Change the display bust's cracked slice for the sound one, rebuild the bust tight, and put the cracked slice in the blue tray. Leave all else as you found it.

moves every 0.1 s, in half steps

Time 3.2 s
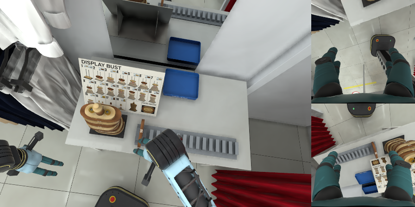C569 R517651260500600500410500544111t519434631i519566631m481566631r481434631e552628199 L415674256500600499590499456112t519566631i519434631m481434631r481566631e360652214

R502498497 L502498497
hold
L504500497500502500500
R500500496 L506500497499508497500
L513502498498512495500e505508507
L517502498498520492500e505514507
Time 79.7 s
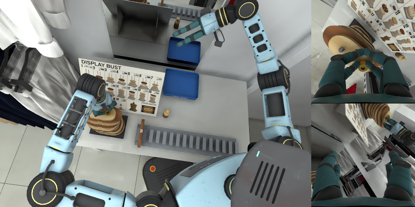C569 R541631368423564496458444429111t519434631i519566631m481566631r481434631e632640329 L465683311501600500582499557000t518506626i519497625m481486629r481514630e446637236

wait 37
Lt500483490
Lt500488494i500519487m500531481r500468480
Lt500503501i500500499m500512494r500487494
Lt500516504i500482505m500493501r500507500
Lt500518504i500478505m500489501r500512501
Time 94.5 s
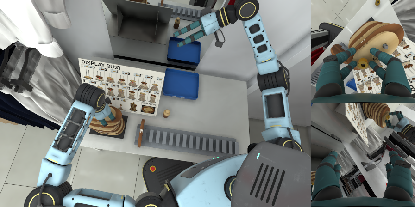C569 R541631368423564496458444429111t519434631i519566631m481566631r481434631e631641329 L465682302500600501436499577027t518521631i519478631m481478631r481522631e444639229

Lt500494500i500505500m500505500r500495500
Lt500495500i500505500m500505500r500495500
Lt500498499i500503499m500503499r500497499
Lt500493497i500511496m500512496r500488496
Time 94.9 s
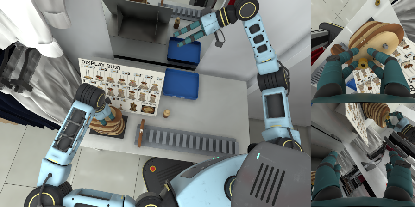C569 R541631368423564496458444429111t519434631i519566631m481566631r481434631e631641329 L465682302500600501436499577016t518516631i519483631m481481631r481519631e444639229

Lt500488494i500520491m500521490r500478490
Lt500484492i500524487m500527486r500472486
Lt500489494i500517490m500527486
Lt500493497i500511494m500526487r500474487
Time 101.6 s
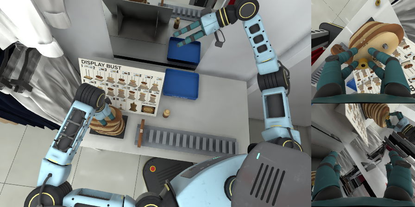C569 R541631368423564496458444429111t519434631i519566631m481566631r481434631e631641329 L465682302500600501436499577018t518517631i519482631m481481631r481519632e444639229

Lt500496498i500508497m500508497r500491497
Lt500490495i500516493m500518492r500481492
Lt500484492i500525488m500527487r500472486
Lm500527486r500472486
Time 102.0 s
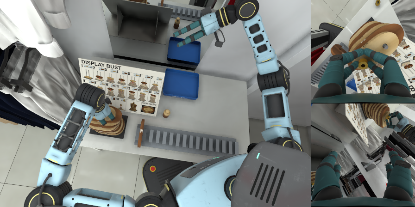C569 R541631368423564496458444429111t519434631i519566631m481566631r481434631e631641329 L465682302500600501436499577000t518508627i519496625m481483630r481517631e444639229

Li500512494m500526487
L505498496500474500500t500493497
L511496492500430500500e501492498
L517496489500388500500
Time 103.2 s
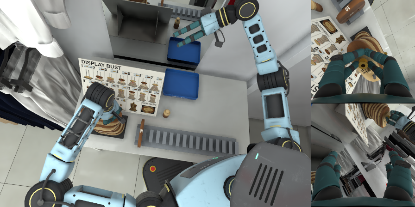C569 R541631368423564496458444429111t519434631i519566631m481566631r481434631e631641329 L472682303500600499443499418000t518508627i519496626m481483630r481517631e445638232

L512498520500350500500
L506498522502350501500i500508495m500523489r500476488
L501498523502348501500t500495497i500507496r500477489e505496524
L497498521502348501500t500496498i500506497m500521491r500478490e505490519
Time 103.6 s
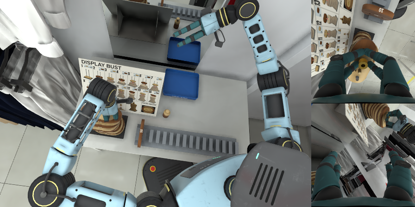C569 R541631368423564496458444429111t519434631i519566631m481566631r481434631e631641329 L473682306500600499523499403000t518508627i519496626m481483630r481517631e446638236

L491498520502348501500
L486498517502350501500i500507496m500522490
L483496514502350501500t500495498r500477490
L481496510502350501500
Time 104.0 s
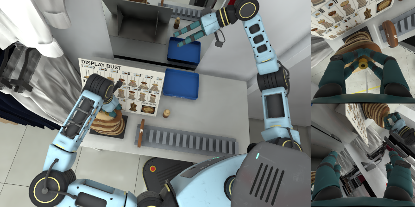C569 R542631368423564496458444429111t519434631i519566631m481566631r481434631e631641329 L471682309500600499588499452000t518508627i519496626m481483630r481517631e446637238

L479498504502350501500
L478498499502350501500e498498495
L478498495502350501500e498496492
L483498493502374501500e498496492
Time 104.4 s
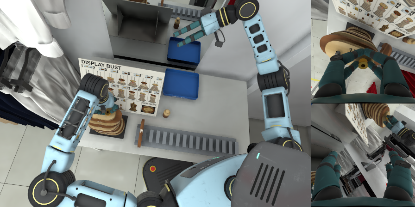C569 R541631368423564496458444429111t519434631i519566631m481566631r481434631e631640329 L467682310501600500595499532000t518508627i519496626m481483630r481517631e446637237

L490498492500418500500r500478490e498498495
Lt500496498
hold
hold
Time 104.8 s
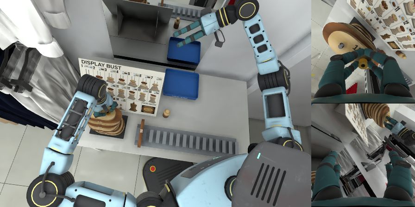C569 R541631368423564496458444429111t519434631i519566631m481566631r481434631e632640329 L466682309501600500583499556000t518508627i519496626m481483630r481517631e446637236

Lt500495498
Lt500496498
Lt500501500i500501500m500515494r500484494
L503498499500504500500t500509503i500489504m500503499r500497499
L504498500500514500500t500515503i500481505m500494500r500506500
L506498501500532500500t500514503i500482504m500493500r500507500
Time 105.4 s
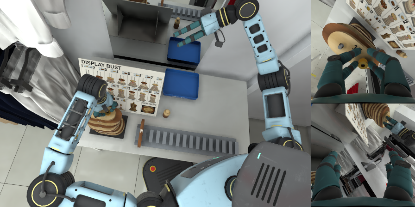C569 R541631368423564496458444429111t519434631i519566631m481566631r481434631e632640329 L466681309501600500585499552018t518519630i519485629m481480630r481520631e446637236

L512498502500572500500m500493501r500507501
L519498503500612500500i500494501m500496501r500504501
L525498500500642500500m500499500r500501500e504500514
L527498497500654500500e502500508
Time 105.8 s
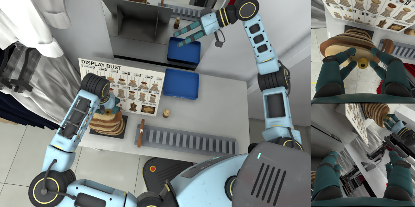C569 R542631368423564496458444429111t519434631i519566631m481566631r481434631e632640329 L469681310501600499600499495032t518524631i519476631m481477631r481524631e446637237

L527498492502660501500e502500505
L523500488500660500500
L520500481500662500500
L515498476500662500500e497502489
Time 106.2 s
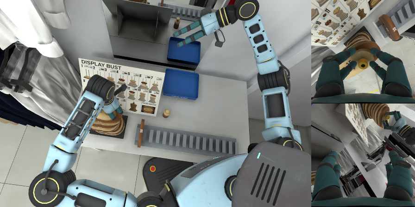C569 R541631368423564496458444429111t519434631i519566631m481566631r481434631e632640329 L472681308500600500559500419032t518524631i519476631m481476631r481524631e446637237

L512498475500662500500e498496487
L507500472499660502500
L501500473497660501500
L494498474497660501500
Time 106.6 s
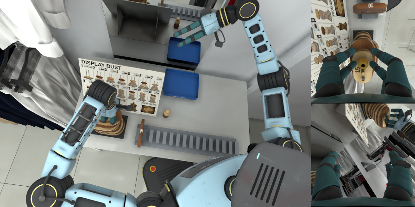C569 R542631368423564496458444429111t519434631i519566631m481566631r481434631e631641329 L473681304499600500473500404032t518524631i519476631m481476631r481524631e445637234

L489498475498662499500
L485498478500662500500
L480498482500662500500e497498480
L477500487499662502500
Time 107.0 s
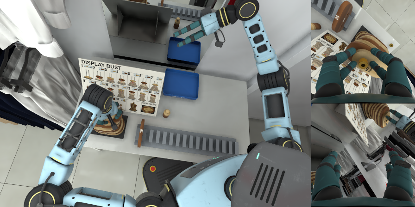C569 R541631368423564496458444429111t519434631i519566631m481566631r481434631e631641329 L470681301500600501408500461032t518524631i519476631m481476631r481524631e444638230

L476500494499660502500
L477500501499660502500
L478498506499660502500
L478498511499654502500
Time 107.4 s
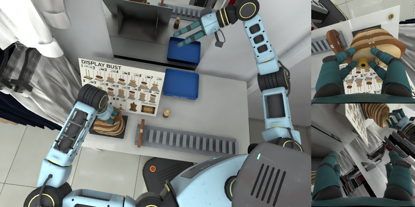C569 R542631368423564496458444429111t519434631i519566631m481566631r481434631e631640329 L466681301500600500412500547032t518524631i519476631m481476631r481523631e444639228

L486500508500612500500
L494500503500564500500
L500498500502526501500
hold
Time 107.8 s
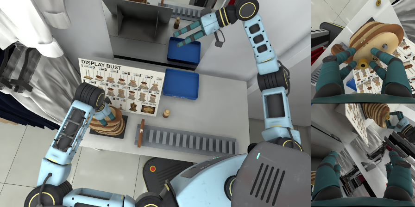C569 R541631368423564496458444429111t519434631i519566631m481566631r481434631e631640329 L465682302500600500436500577032t518524631i519476631m481476631r481524631e444639229

hold
hold
Lt500496500i500505500m500504500r500496500
hold
Lt500496500r500496500
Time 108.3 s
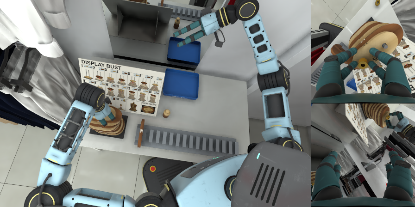C569 R541631368423564496458444429111t519434631i519566631m481566631r481434631e631640329 L465681302500600501436499577024t518520631i519480631m481479631r481520631e444639229

Lt500496500i500505500m500504500r500496500
Lt500496500i500504500m500504500r500496500
Lt500496500i500504500r500496500
Lt500499499i500503499m500503499r500496499
Lt500494498i500511496m500512496r500488496
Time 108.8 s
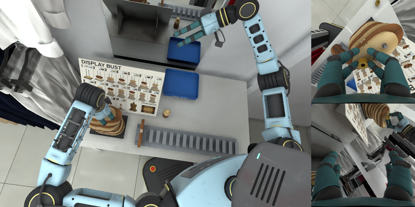C569 R541631368423564496458444429111t519434631i519566631m481566631r481434631e631640329 L465681302500600501436499577015t518516630i519485630m481481631r481519631e444639229

Lt500488494i500520490m500522490r500478490
Lt500485493i500523488m500527487r500472486
Li500516491
Lt500493497i500511494
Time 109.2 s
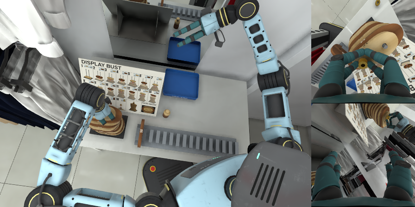C569 R541631368423564496458444429111t519434631i519566631m481566631r481434631e631640329 L465682302500600501436499577000t518508627i519497625m481483630r481517630e444639229

Lr500474487
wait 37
L506498494500474500500
L510498490500430500500e501492498
L517498486500388500500
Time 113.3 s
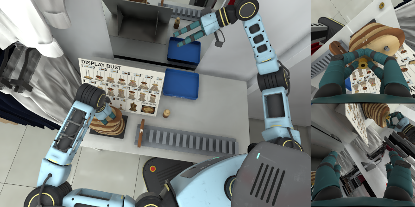C569 R541631368423564496458444429111t519434631i519566631m481566631r481434631e631640329 L466681302500600501422499563000t518508627i519497625m481483630r481517630e444639229

L523498488500364500500
L525498491500354500500
L527498497501350498500
L527498501501350498500e503496515
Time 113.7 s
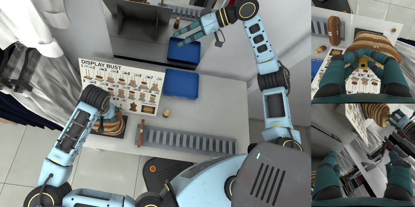C569 R541631368423564496458444429111t519434631i519566631m481566631r481434631e632640329 L469681301499600500401499487000t518508627i519497625m481483630r481517630e444638229

L527498506501350498500e504492521
L524498511501350498500
L519498515501348498500
L515498518500348500500
